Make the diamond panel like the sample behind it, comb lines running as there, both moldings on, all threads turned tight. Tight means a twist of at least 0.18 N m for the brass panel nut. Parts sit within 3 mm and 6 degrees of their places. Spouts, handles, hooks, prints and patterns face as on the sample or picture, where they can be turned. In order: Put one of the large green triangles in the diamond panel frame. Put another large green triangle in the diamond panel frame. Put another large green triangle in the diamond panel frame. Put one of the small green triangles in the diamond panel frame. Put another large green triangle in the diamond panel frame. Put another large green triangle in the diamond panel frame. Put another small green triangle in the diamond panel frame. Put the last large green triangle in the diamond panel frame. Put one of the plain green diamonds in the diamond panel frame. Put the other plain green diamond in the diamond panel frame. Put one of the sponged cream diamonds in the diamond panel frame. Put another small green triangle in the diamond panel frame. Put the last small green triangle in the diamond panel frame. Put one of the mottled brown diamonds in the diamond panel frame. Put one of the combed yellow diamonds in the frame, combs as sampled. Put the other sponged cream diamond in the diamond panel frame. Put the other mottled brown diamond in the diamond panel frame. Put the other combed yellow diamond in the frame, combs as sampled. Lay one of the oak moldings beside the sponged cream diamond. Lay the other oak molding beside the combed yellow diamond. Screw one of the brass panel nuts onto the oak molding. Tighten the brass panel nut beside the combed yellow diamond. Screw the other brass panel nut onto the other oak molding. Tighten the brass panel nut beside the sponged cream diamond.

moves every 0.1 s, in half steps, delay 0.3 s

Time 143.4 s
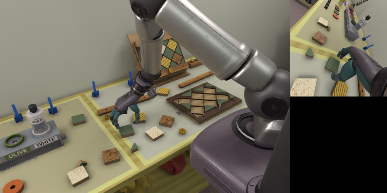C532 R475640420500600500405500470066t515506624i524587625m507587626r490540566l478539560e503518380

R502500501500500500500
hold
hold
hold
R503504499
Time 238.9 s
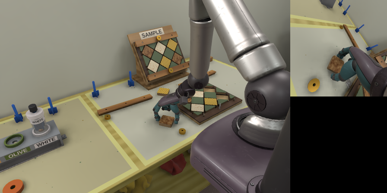C532 R517646434500600500408500538067t515506625i523587626m506588626r490540566l479539559e540508411

R500500500t500504500i500495500m500495500
Rt500504500i500495500m500495500
Rt500499500i500495500m500499500
R503500499t500503500i500499500m500498500
Rt500508500i500498500m500497499r500500499l500500499
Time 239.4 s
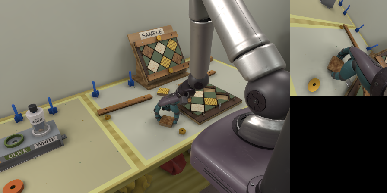C532 R517646434500600500408500538054t515511625i523580626m506580626r490540566l479539559e540509411

Rt500513499i500497500m500495499r500500497l500500497
Ri500496499m500495498l501500497
Rt501513498i499494499m500493498r500500497
R501492498i499493499r500500497l501501498
R503482499l500500498
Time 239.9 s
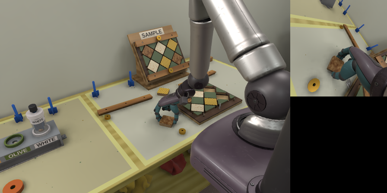C532 R518646434500600500408500538052t515513625i524579626m506579626r490540563l479539557e540509411

R513464505500498500500r500500497l500500498
R534448518500496500500l500500498
R563444536500494500500r500501497l500501498
R597452554500492500500
R621468568499492502500
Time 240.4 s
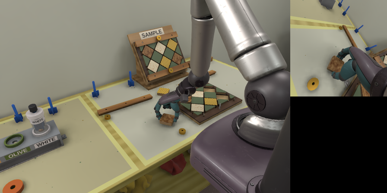C532 R519642435500600501407500537051t515513624i523579625m506579625r491540559l479540554e543505408

R636482576499490502500r499501499l500501499
R639492577498490499500
R642496576498488499500
R641498578500488500500r500501499l500501499
R644500577500490500500
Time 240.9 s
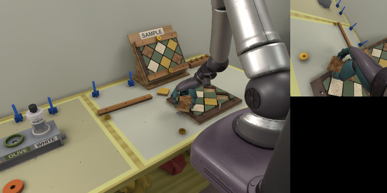C532 R543635448499600501405499532051t515513624i523579625m506579625r490541557l478541552e556503411

R640500575501490498500
R633500572501492498500
R618502565501492498500
R599504555500492500500
R576506541
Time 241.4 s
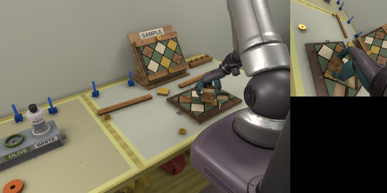C532 R572635465500600500403500524051t515513624i523579625m506579625r490542556l478542551e568513421

R553508530
R532512517
R517514507
R506512502
hold
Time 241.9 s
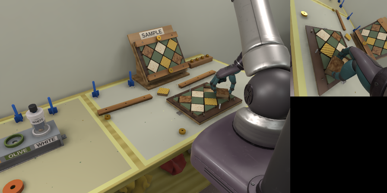C532 R588637473500600500402500521051t515513624i523579625m506579625r490542556l478542551e575521427

hold
R499500497
hold
hold
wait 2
R499500497500498500500
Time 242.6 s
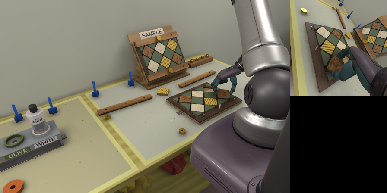C532 R589639474500600500402500521051t515513624i523579625m506579625r490542556l478542551e576523428

R499502497
R499506497
R499508497
R501508498
R501506498
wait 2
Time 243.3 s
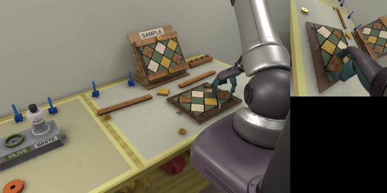C532 R589640474500600500402500520051t515513624i523579625m506579625r490542556l478542551e576524429

Rt500509499i500495499m500495499r500501500
R499498497t500503500i500498500m500498500
Rt500499500i500501500m500501500r500499500
Rt500497500i500504500m500503500r500499500
R501492498t500496500i500505500m500505500
R501488498
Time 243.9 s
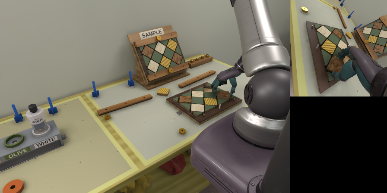C532 R589640474500600500402500520053t515512624i524579625m507579625r490543556l478542551e576524429

R501484498t500499500m500503500r500500502l500499501
R499484497i500501500r500500504l500498504
R499488497m500501500r500499503l501497504
Rr500499506l501499505
hold
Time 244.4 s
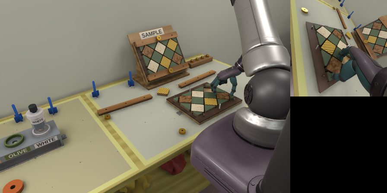C532 R589639474500600500402500520061t515508624i524584625m507584625r490542557l478541552e576523428

Rr500499504l500500503
Rr500500502
Rr500500502l500500502
R499494497t500496500i500505500m500505500
R494488498
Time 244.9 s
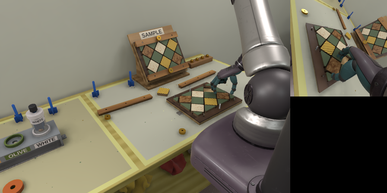C532 R589638474500600500402500520062t515508624i524584625m507585625r490540565l478539558e576522428

R478484496
R452486491
R421490488
R393494483
R373494479
R363496477
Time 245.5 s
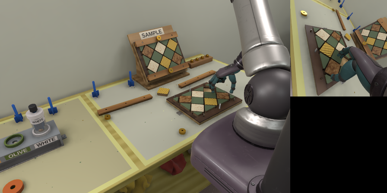C532 R584636473500600500402500520070t515504624i524589625m507589625r490540566l478540559e572519426

R364498478e441472474
R374502480
R393502483
R411506486
R435508489
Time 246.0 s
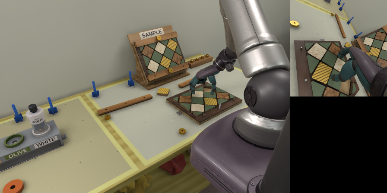C532 R558635470500600500402500520070t515504624i524589625m507589625r490540566l478540559e559513421

R464514494
R486516497
R496516499
R501516498
R501514498
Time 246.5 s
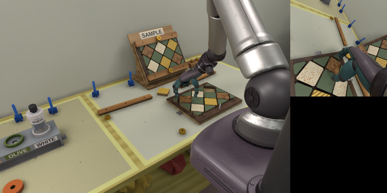C532 R542637468500600500402500520070t515504624i524589625m507589625r490540566l478540559e553513420

R501510498
hold
R500502500
R496500500
R491500501
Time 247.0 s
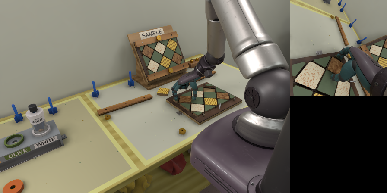C532 R542640468500600500402500520070t515504624i524589625m507589625r490540566l478540559e553515422

R489500500
R489500500
R489500500
R489498500m499501501
R485498500
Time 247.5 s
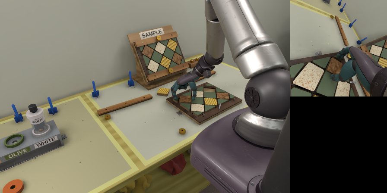C532 R540640468500600500402500520070t515504624i524589625m507589625r490540566l478540559e552515422

R485500500
R488504502
hold
R496502500m501500499
hold
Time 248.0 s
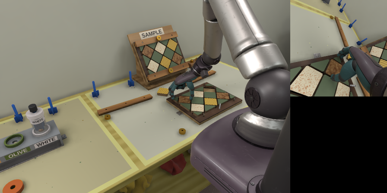C532 R538641469500600500402500520070t515504624i524589625m506590626r490540566l478540559e551516421

hold
R501496498
R503486497t499502500
R505472498
R505456498
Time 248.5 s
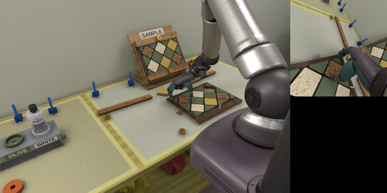C532 R537641469500600500402500520072t515503624i524589625m507590625r490540566l478540559e551516421

R503450499
R501454498
R501468498t501500500
hold
hold
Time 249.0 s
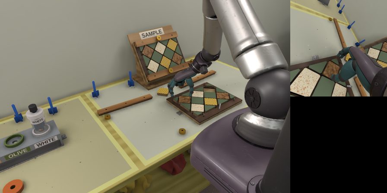C532 R537634469500600500402500520070t514504624i524589625m507590625r490540566l478540559e550511417

hold
R501498498
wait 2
R496500505t500504500i500498500m500498500
R490502515500502500500t500509500i500496500m500496500r500500498l501500498
R476506533500504500500t500501500i500499500m500498500r499500500l500499500
R463510550500508500500r500500501
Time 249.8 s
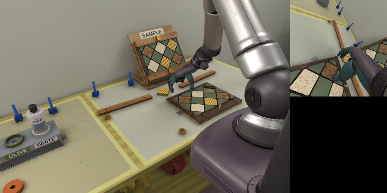C532 R537631469500600500402500520070t515505624i524589625m507590625r490540566l478540559e550510416

R448514570502510501500i500501500r500500501
R438518585502512501500
R435520588502512501500
R436522584500512500500
R448524570500510500500e479556526
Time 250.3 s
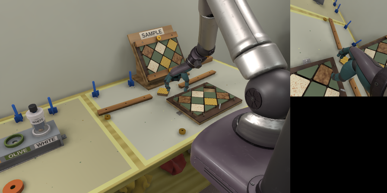C532 R531633479500600500403500524066t515507624i524587625m507587625r490540566l478539559e546516420

R460526553502508501500e487548523
R477524532502506501500e495536517
R490522515
hold
hold
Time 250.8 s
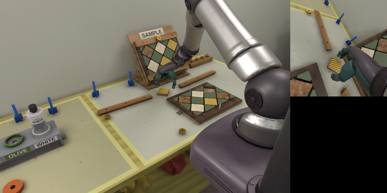C532 R519639494500600500405500531066t515506624i524587625m507587625r490540566l478539559e542527426

R501500498
hold
hold
hold
hold
R501504498
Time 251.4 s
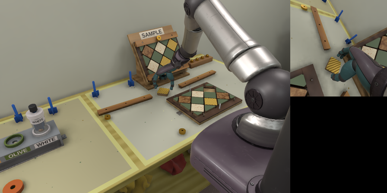C532 R518641496500600500405500532066t515506624i524587625m507587625r490540566l478539559e542529426

R501510498
R499520497500498500500
R499524497
R499522497
R501516498
R501508498
hold
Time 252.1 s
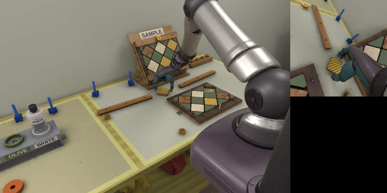C532 R518645495500600500405500531066t515506624i524587625m507587625r490540566l478539559e542531428

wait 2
R503500499t500506500i500495500m500495500
hold
Rt500506500i500495500m500495500
R501500498t500505500i500495500m500495500
Rt500504500i500495500m500495500
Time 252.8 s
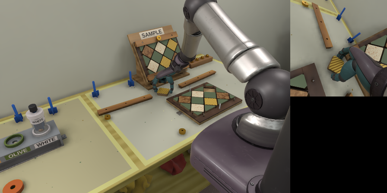C532 R518646495500600500405500531061t515509624i524585625m507584625r490540566l478539559e542532428

Rt500499500i500499500m500501500
Rt500504500i500499500m500499500
Rt500509500i500497500m500497500r500500497l501501498
Rt501513499i499495500m500494499l501501497
Rr500500497
Rt501512499i499493500m499493499r500500497l501500498
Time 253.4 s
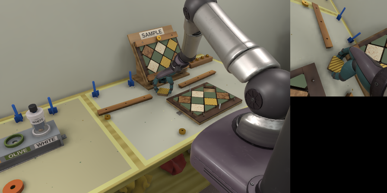C532 R518646495500600500405500531053t515513624i524580625m507581625r490540565l478539559e542532428

Ri500493499r500500497l501500498
R501494498r500500497l500500498
R503482499m500494499r500500497l500500498
R509462499500498500500
R520436499500496500500r500501497l500501498
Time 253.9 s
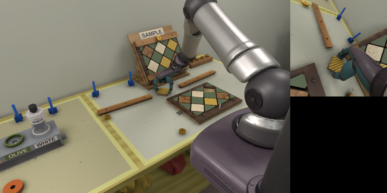C532 R518646495500600500405500531051t515513625i524580625m506580625r490540560l479540554e542532428

R546422497
R583420492500494500500
R620434492500494500500r499501499l500501499
R644456491500492500500
R654478491500492500500e577488513
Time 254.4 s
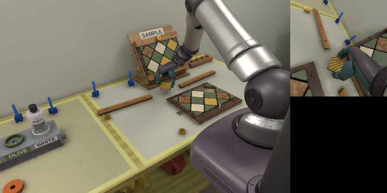C532 R524634495500600500404500529051t515513625i524579625m506580625r490541557l479541552e544524425

R659492490500492500500r500502499
R654502491500492500500
R648508490500492500500
R629518491
R606526493500496500500
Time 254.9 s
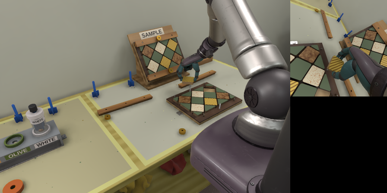C532 R559629493500600501403500523051t515513625i524579625m506580625r490543556l478541551e559521427

R574534493498496499500
R543534496
R519532497
R507524499
R501516498
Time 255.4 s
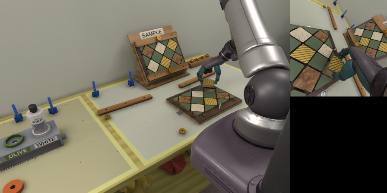C532 R576635492500600500402500520051t515513625i524579625m506580625r490543556l478541551e570528431

hold
hold
R499500497
hold
hold
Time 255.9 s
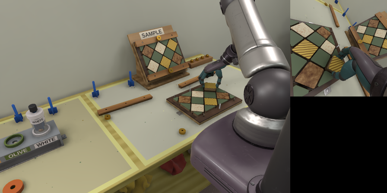C532 R577638492500600500402500520051t515513625i524579625m506580625r490543556l478541551e571530432

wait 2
R499500497502498501500
R499502497
R499506497
R499508497
R499508497
R501506498
hold
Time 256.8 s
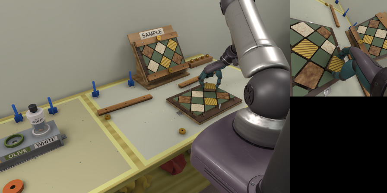C532 R577639492500600501402500519051t515513625i524579625m506580625r490543556l478541551e571531433

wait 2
Rt500506500i500497500m500497500
Rt499500500i500499500m500499500
Rt500498500i500502500m500502500
R499498497t500496500i500504500m500504500
R499490497500502500500t500496500i500505500m500505500
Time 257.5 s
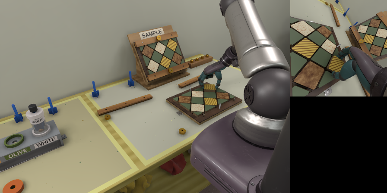C532 R577640492500600501402500519052t515513625i524580625m506580626r490543556l478541551e571531433

R499482502500506500500i500503500
R496476522500514500500r500499502l500499502
R490478546500526500500r500496503l500499504
R486484574500540500500t500501500r500499505l500499503
R482490594500554500500r500499503l501498503e490520509
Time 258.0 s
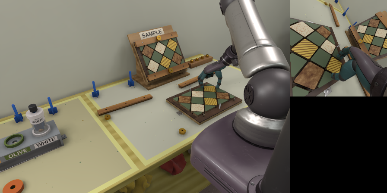C532 R577638493500600500403500523062t515508625i524585625m506585625r490543556l478541552e571530432

R479494606500562500500r500500502l501498503
R477496611502566501500r500501504l501499503
R477500605502562501500r500501504
R481504596503556499500l500500502
R486510578503546499500r500500502
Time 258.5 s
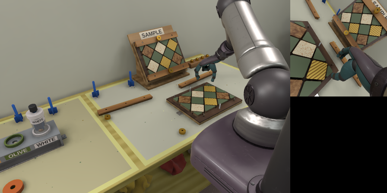C532 R573636514500600500420500560061t515509625i524585625m506585625r490541563l479539558e568535434

R486514561503536499500r500499501
R491518539502524501500
R494520519502514501500r500499501
R500514504
hold
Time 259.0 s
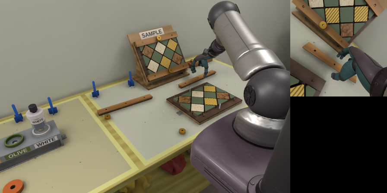C532 R570639528500600500439500579061t515509625i524585625m506585625r490541566l478538559e563543437

R501500498
hold
hold
hold
hold
R499504497t500504500i500495500m500495500
